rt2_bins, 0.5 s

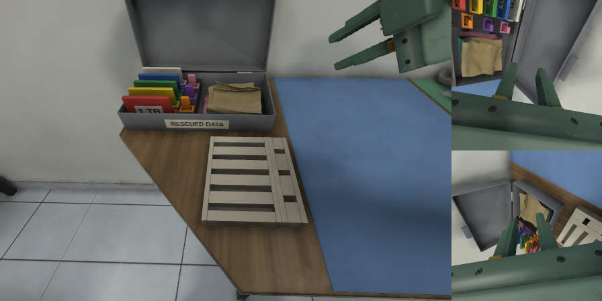R 595 -170 189, 67 30 -68, -61 -30 -73, 28. L 691 80 260, 60 -4 -80, 80 4 60, 30. Base. Head 0 49. Camera 307 0 296, 66 0 -75, 0 -100 0

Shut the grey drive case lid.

0 128 128 128 128 128 128 189 176 127 143 134 108 128 186 128 128 128 128 128
